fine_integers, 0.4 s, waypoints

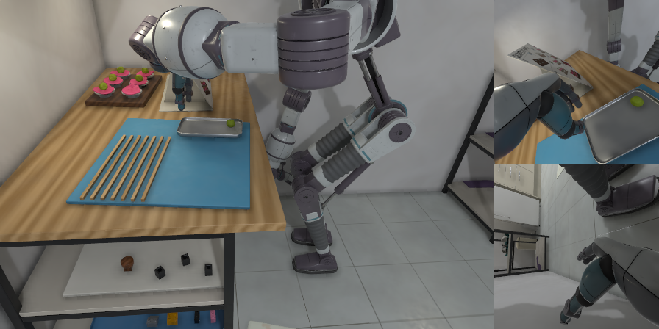R 6 -357 232, -80 -60 1, -47 62 -62, 119, tips 21 -14 152, 30 130 154, 6 130 155. L 567 265 913, -6 -9 -99, -1 100 -9, 31, tips 21 -33 153, 34 -84 154, 9 -84 155. Base. Camera 333 1229 1306, 2 -84 -54, -100 -5 3
579,-35693,23176,-218,-16611,10230,11900,2134,-1360,15191,2993,12962,15359,576,13029,15451,56682,26473,91267,110,-30789,1386,3063,2100,-3256,15335,3381,-8360,15437,908,-8357,15459,0,0,0

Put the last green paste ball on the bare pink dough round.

564,-35752,23180,-236,-16630,10205,11900,2124,-1353,15192,2996,12954,15362,572,13022,15453,42851,28202,88563,709,-30444,1767,3086,2088,-3263,15352,3383,-8354,15439,905,-8353,15486,6,-11,0
